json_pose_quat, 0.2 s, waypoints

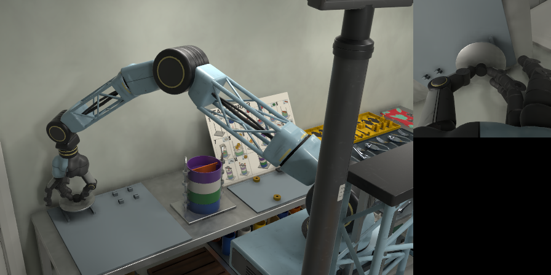R 827 394 80, 12 -7 -99, 52 86 0, 21, tips 0 -25 174, 30 84 178, 0 19 178, -30 31 178. Base. Camera -506 774 972, 74 -51 -45, -56 -83 2
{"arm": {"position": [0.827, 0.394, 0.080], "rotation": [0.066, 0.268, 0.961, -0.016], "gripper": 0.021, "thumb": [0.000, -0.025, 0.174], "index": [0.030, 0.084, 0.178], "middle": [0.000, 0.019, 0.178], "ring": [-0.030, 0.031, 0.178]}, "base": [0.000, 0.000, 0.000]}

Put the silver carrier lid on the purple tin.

{"arm": {"position": [0.814, 0.359, 0.115], "rotation": [0.065, 0.268, 0.961, -0.016], "gripper": 0.005, "thumb": [0.000, -0.018, 0.171], "middle": [0.000, 0.008, 0.174]}}
